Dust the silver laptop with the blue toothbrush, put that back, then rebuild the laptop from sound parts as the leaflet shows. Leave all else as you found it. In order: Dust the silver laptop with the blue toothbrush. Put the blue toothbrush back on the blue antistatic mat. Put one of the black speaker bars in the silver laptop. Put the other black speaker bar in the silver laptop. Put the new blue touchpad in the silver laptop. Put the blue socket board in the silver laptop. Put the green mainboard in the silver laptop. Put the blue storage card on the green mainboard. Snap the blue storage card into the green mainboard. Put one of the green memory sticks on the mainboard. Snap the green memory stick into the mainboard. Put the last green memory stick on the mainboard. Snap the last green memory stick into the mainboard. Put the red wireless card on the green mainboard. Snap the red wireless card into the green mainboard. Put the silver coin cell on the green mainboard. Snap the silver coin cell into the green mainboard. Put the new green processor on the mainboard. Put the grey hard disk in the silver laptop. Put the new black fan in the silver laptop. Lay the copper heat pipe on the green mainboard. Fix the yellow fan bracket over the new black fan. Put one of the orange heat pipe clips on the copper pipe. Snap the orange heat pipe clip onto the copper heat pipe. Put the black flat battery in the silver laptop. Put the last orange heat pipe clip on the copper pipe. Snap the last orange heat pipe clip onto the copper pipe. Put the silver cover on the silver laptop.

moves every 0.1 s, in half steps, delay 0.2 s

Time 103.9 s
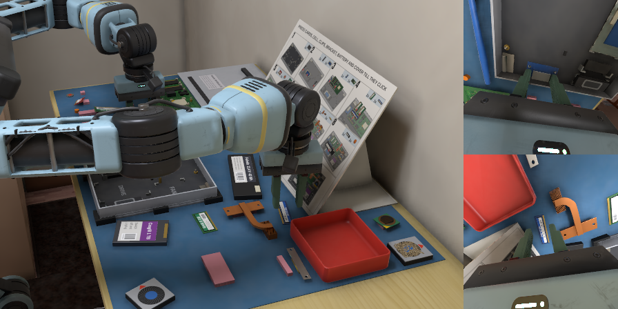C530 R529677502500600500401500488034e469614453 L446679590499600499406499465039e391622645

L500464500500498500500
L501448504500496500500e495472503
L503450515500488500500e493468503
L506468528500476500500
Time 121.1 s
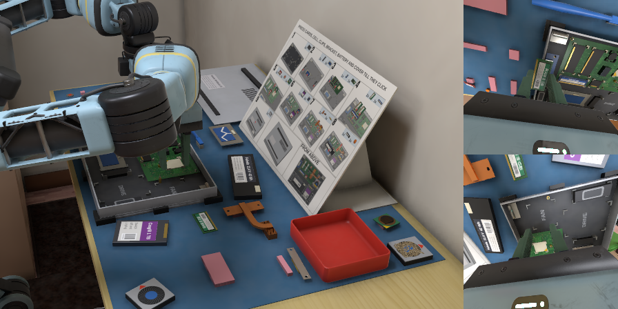C530 R476669520500600501407501464036e466603442 L448668588496600499532500405029e396615641

R547502420500498500500 L529522471501498494500
R533516450 L512530490
R518532471 L502528498500500500500
R509536488 L500518500
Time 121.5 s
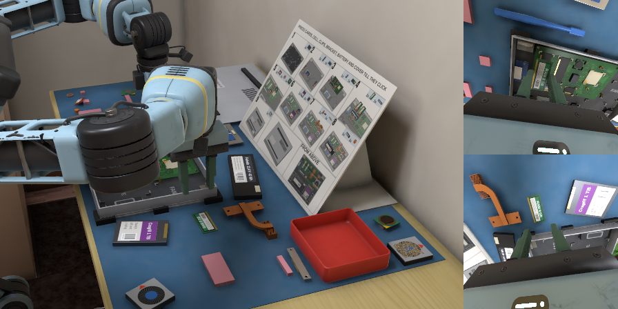C530 R487670500500600501407501463040e462606427 L456671579500600500534500406029e403616635

R503530496 L500506500
R500516500
hold
hold
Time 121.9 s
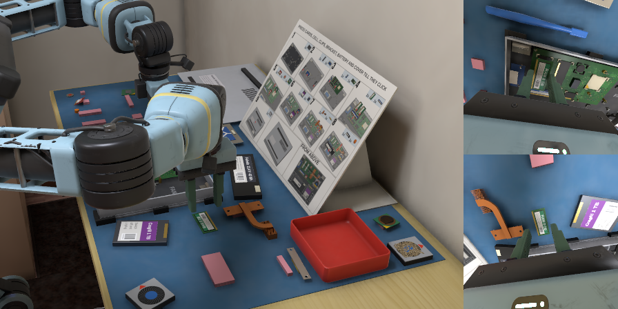C530 R488676498500600500407500463040e463609427 L457674579500600500534500406029e403617635

hold
L500512500500500502500
L500524500
L500526500498500502500
L500518500
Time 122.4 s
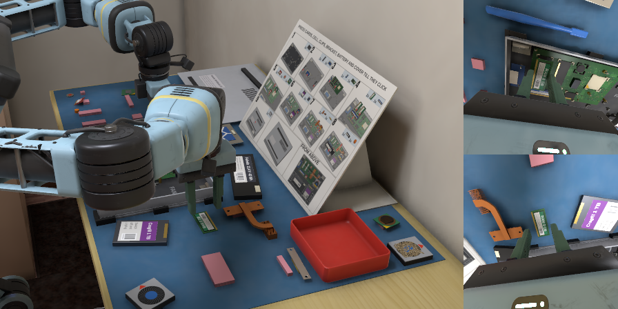C530 R488677498500600500407500463040e462609427 L457676579499600500534500406029e404619635

hold
hold
hold
L500498500
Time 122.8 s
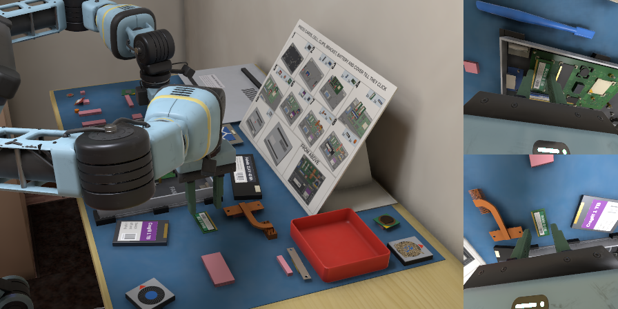C530 R488677498500600500407500463040e463609427 L457679579499600499534499406029e403620635

L500496498
L500500498
L500504500
L500506500
hold
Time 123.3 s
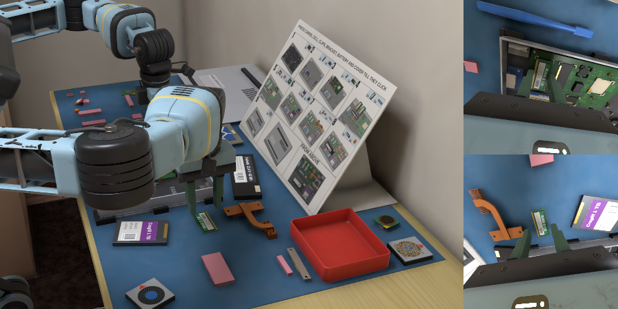C530 R488677498500600500407501463040e463609427 L457679578499600499534499406029e404620635

hold
L500500500500500500510
L500500500500500500505
hold
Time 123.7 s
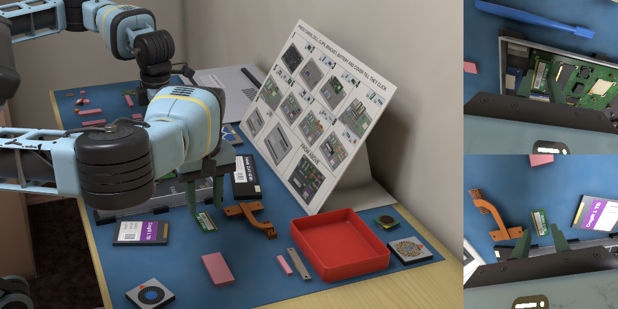C530 R488677498500600500407500463040e463609427 L457679578499600499534499406029e404620635

hold
hold
L500494500
L500488500
L500484500
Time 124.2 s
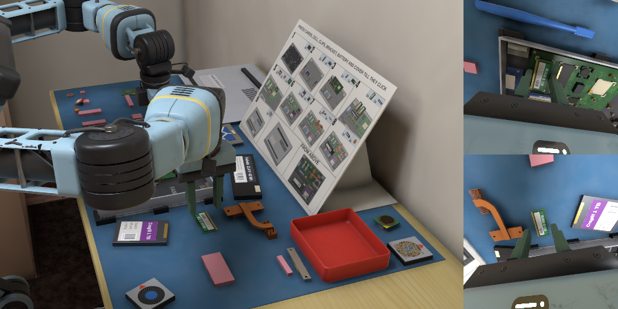C530 R488677498500600500407500463040e463609427 L457679578499600499534499406034e404620635

L500486500502500498500
hold
hold
hold
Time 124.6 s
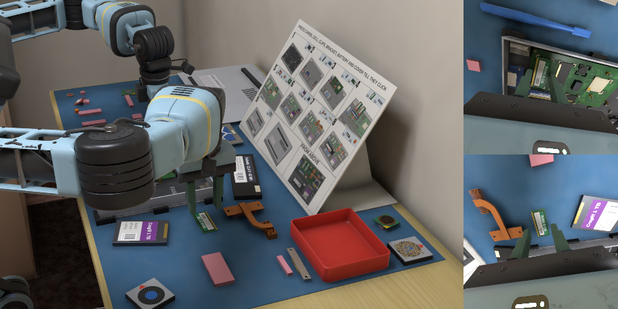C530 R488677498500600500407500463040e463609427 L457676578499600499534500406034e404619635

L500500500500500500466
hold
hold
hold
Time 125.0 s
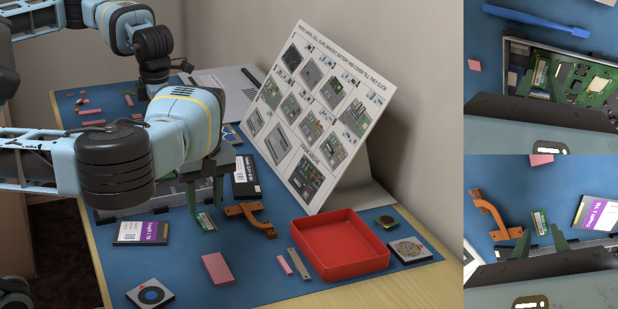C530 R488677498500600500407500463040e463609427 L457676578500600500534500406024e404618635

hold
hold
L500504500
L500512500
L500518500
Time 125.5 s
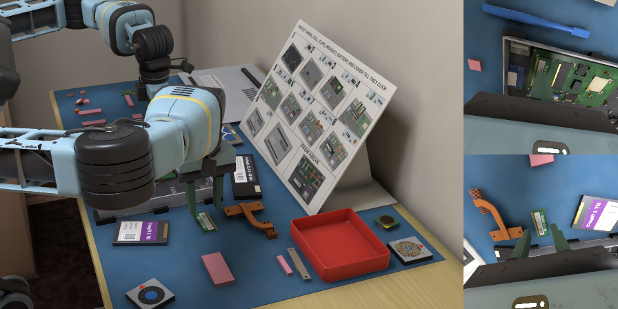C530 R488677498500600500407500463040e463609427 L457676578500600500534500406000e404618635

L500520500
L500520500
L500526500
L500528500
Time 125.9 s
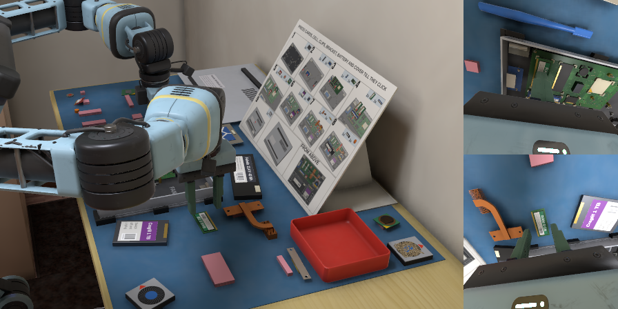C530 R488676498500600500407501463040e463609427 L457678578500600500534500406000e404620635

hold
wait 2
L500514500
L500502500
L500488500
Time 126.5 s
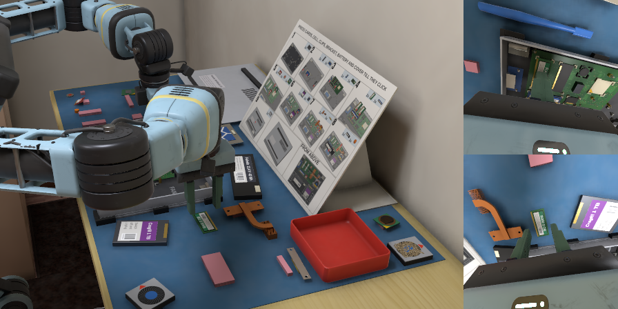C530 R488677498500600500407501463040e463609427 L457678578500600500534500406000e404620635

L500478500
L500480500
L500490500
R500492500 L500490500
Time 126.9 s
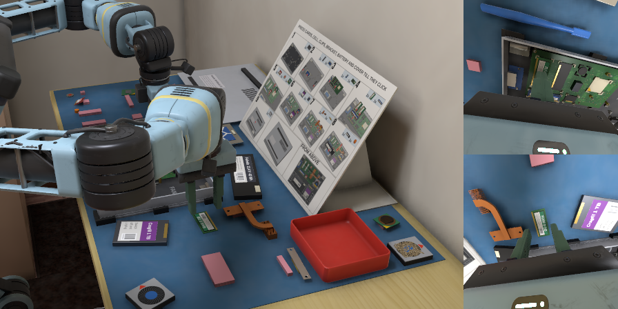C530 R488677498500600500407500463040e463609427 L457676578500600500534500406000e404618635

R500482500 L500482500
R500468500 L500470500
R500460500 L500460500
R500464500 L500464500
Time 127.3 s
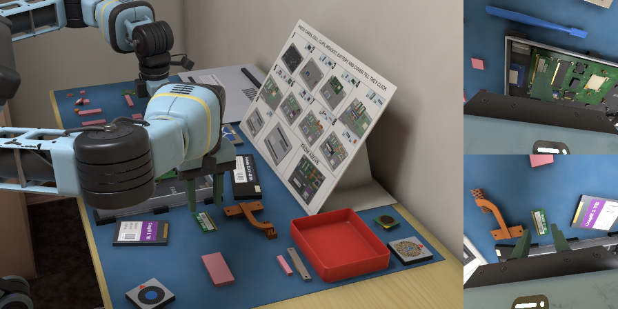C530 R488675498500600501407501463040e462608426 L457673578500600500534500406000e404617635

R500476500 L500476500
R500488500 L500490500
hold
hold
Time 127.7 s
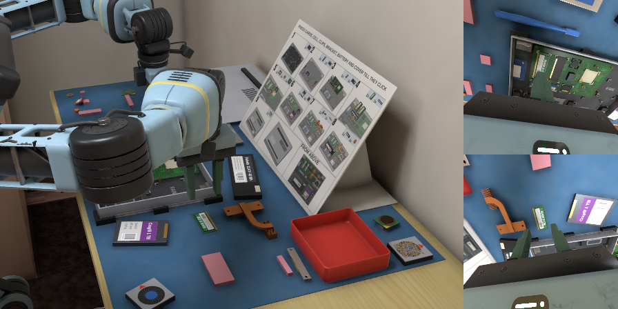C530 R488667498500600501407501463040e462605426 L457666578500600500534500406000e403614635

R500508500 L492500509500500498510
R498518500 L479500520501502496509
R498534500e504506503 L462500537501506494500e456494542
R498542502 L446502554500510490505
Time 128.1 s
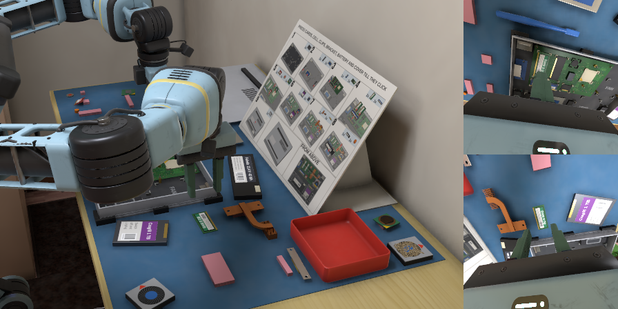C530 R488668498500600501407500463040e462606426 L455666580501600500534500406006e401614637

R498536502 L430502571501512488500
R498524500 L415502582503514486507
R500512500 L410502587503514484500
L410502589503514484506
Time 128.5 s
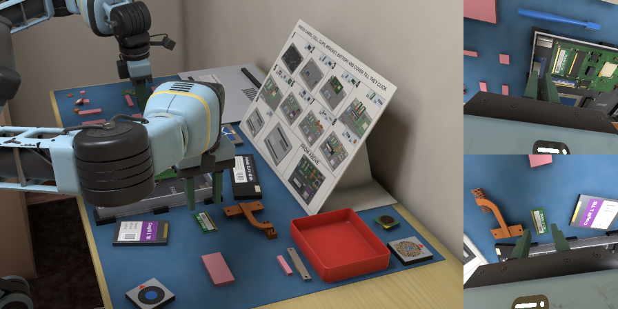C530 R488675498500600500407500463040e462608427 L445666590507600501528498404013e388614647

L410502587503514484500
L410500587503514484506
L410500589503514486500
L410502589503514486506
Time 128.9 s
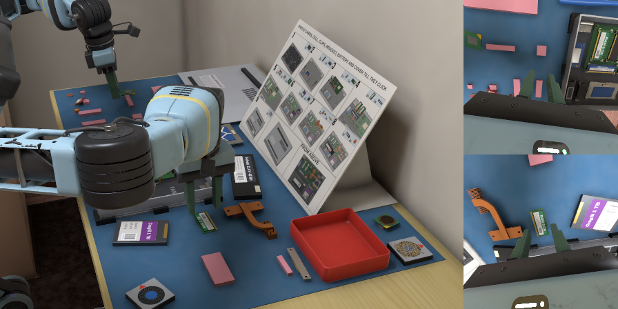C530 R488677498500600501407501463040e462609427 L424666612522598501516498401030e347619660

L412502588503514484500
L413502586503514484504e332516444
L423500576503512486500e364520439
L436504560502510488500e398520442
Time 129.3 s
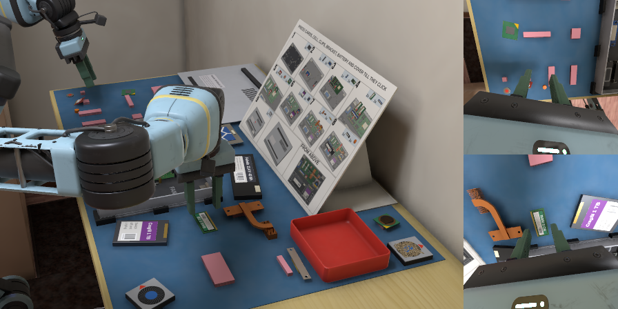C530 R488677498500600501407501463040e462609427 L405667631533594501505499400041e309622653

L456520542504508493500
L475536523
L489540512
R500500500 L499530504500500500500
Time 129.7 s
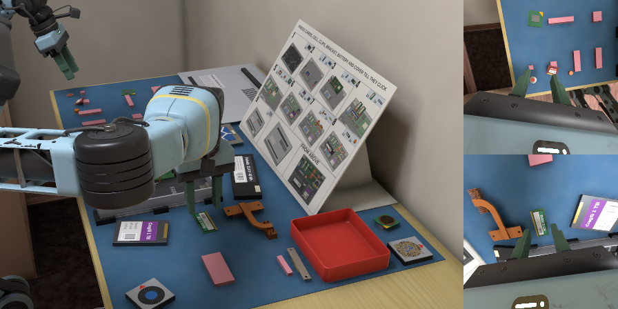C530 R488677498500600501407501463040e462609427 L393669642540592500498501400041e294624644

L500518500
hold
hold
hold
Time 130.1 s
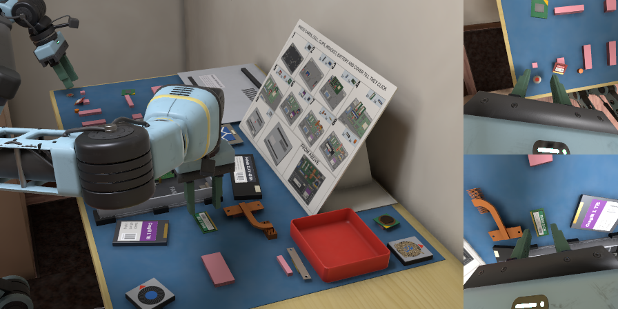C530 R488677498500600500407500463040e462609427 L393675643540592500498500400041e293624643

R500510500 L500500500
R502520500
R502530498
R502536498
R500530500
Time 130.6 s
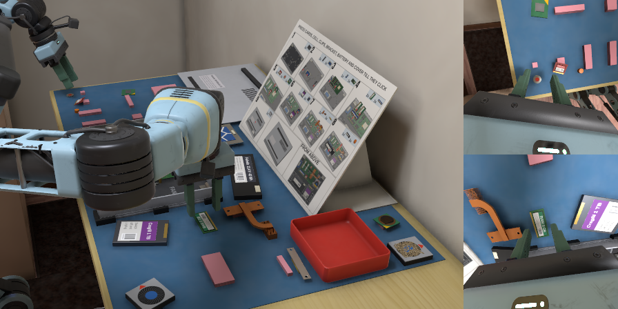C530 R488679498500600500407500463040e463610427 L393675643540592500498500400041e293624643

R500520500500498500496
hold
R500502500500500500496
hold
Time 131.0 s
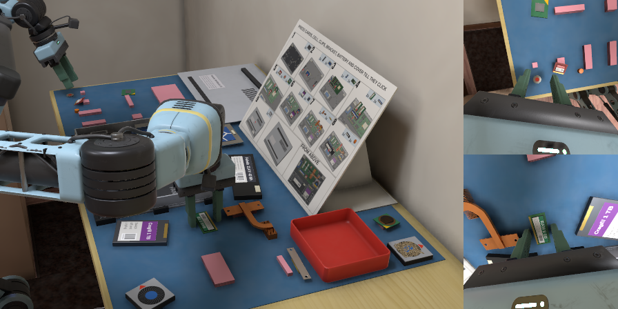C530 R488685498500600500407500462037e463612427 L393675643540592500498500400041e293624643

R502502500500500500496
hold
R502502500502500500496
hold
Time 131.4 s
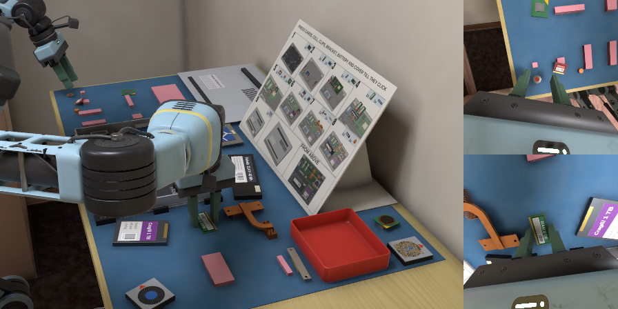C530 R488685498500600500407500462031e463612427 L393675643540592500498500400041e293624643

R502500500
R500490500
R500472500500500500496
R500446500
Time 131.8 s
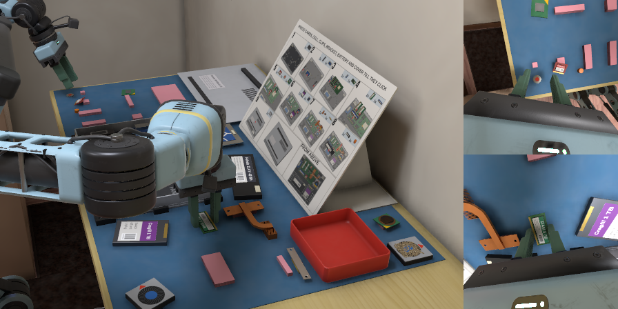C530 R488685498500600501407500462029e463613427 L393675643540592500498500400041e293624643

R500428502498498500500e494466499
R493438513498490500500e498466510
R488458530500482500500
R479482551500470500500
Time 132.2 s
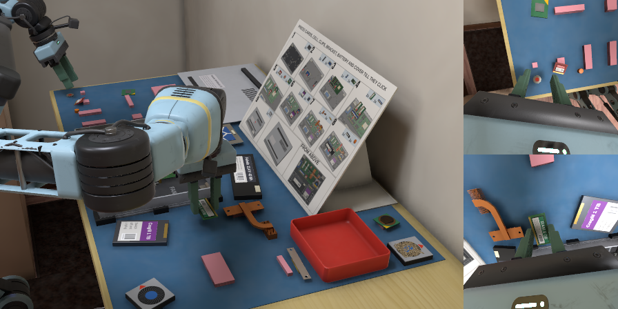C530 R488675498500600501408500462030e462608426 L393675643540592500498500400041e293624643

R473494568500458500500
R469500581500450500500
R465500589500446500500e517496575
R465502591500444500500e513494582
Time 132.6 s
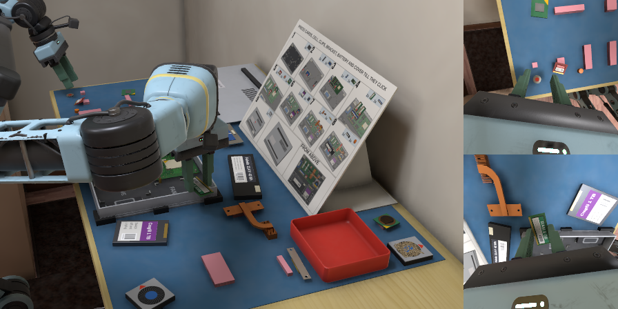C530 R484669510500600500420500439029e466605438 L393675643540592500498501400041e293624643

R465500591500444500500
R465500591502442500500
R465500591502444500500
R463502590500444500500
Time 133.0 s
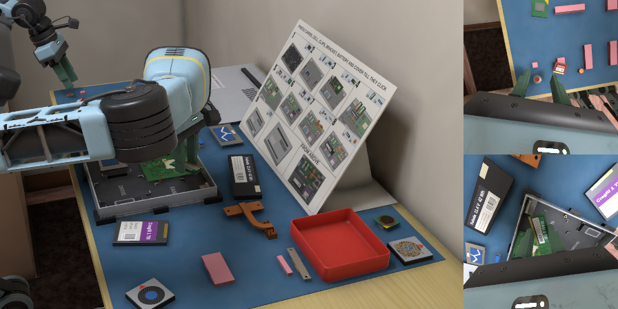C530 R476669530500600500452500412029e468605456 L393675643540592500498500400041e293624643

R463500588500444498500
R465500591502444498500e486502587
R465500589502446500500
R469500579500450500500
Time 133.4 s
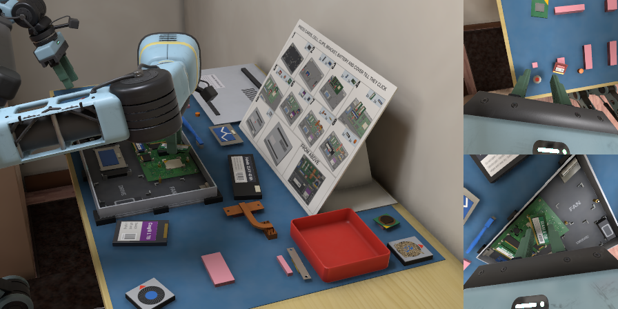C530 R469669549500600500493500400029e467607475 L393675643540592500498501400041e293624643

R473502570500456500500
R479510551500468500500
R487520532500480500500
R495526515
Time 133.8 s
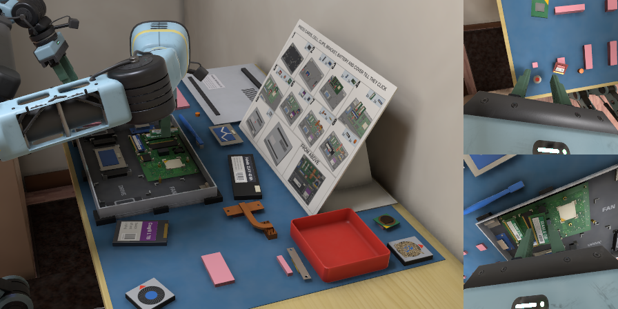C530 R463669566500600500527500404029e462609490 L393675643540592500498500400041e293624643

R499528504502498500500
R500518498
R500506498
hold
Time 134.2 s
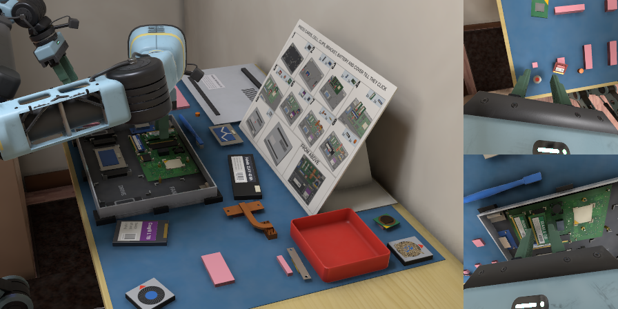C530 R462674568500600500533500406029e462612492 L393675643540592500498500400041e293624643

hold
R502512500500500498500
R502522500
R500524500
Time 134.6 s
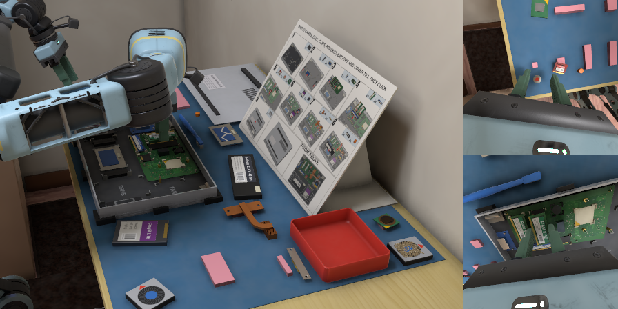C530 R462676568500600501533500406029e462612492 L393675643540592500498500400041e293624643

R500516500
R500508500
hold
hold
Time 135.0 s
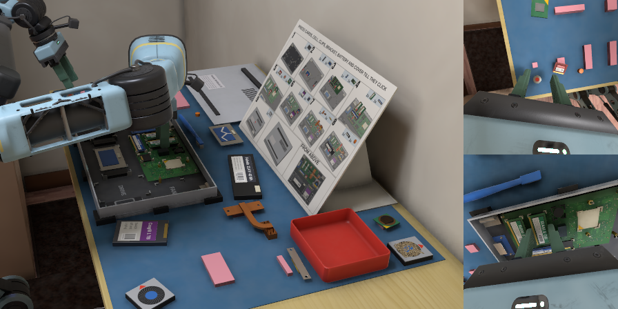C530 R462680568500600500533500406029e462614492 L393675643540592500498500400041e293624643

R500500500500498500510
R500500500502498500505
R500498500
R500490500500502500500
